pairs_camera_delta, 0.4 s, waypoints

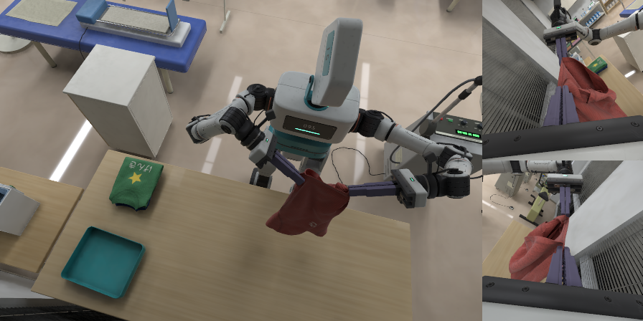R 171 54 810, 75 64 17, -24 51 -83, 3. L 321 87 792, -97 9 20, 14 -45 88, 2. Base. Camera 2100, 2 -46 -89

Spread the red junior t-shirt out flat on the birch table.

R: position x=+2 y=-12 z=-2 rotation rx=+0.7 ry=-2.4 rz=-0.2 grip=+2 | L: position x=+2 y=-1 z=+1 rotation rx=-0.1 ry=+1.4 rz=+2.6 grip=-2
